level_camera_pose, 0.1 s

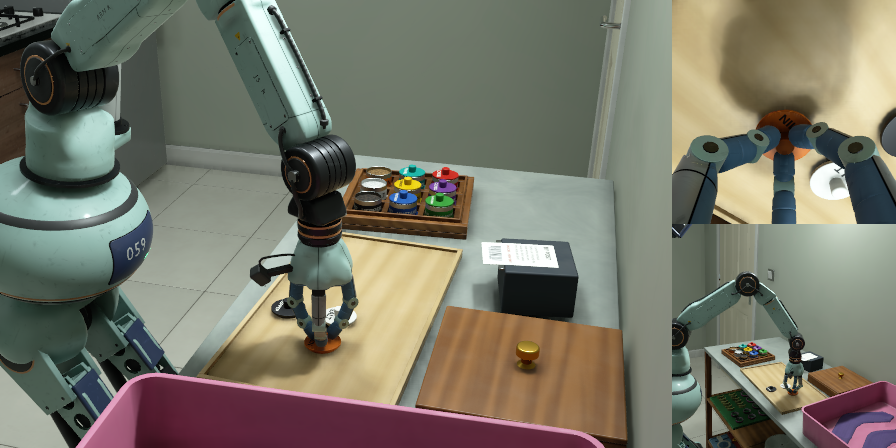R -20 651 1028, 1 100 -1, 6 0 100, 10, tips 0 -12 146, 11 7 146, -12 7 146. Base. Camera 1484, 0 42 91, 100 0 0
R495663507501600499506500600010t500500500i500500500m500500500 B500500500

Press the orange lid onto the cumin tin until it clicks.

R495660507501600499506501600000t500512493i484491490m515491491
